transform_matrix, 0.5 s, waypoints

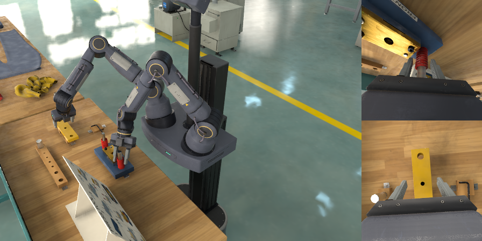R 461 -471 95, -4 -45 -89, -100 7 0, 78. L 382 -48 74, 40 23 -89, -49 87 0, 45. Base. Camera 911 948 1087, -55 -60 -58, -75 66 2
right matrix: -0.063 -0.997 -0.035 0.461 -0.890 0.072 -0.450 -0.471 0.451 0.003 -0.892 0.095; gripper: 0.078
left matrix: -0.771 -0.493 0.402 0.382 -0.439 0.870 0.226 -0.048 -0.461 -0.002 -0.887 0.074; gripper: 0.045
base: 0.000 0.000 0.000

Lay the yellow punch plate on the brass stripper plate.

left matrix: -0.772 -0.494 0.401 0.382 -0.439 0.870 0.226 -0.048 -0.460 -0.002 -0.888 0.101; gripper: 0.046
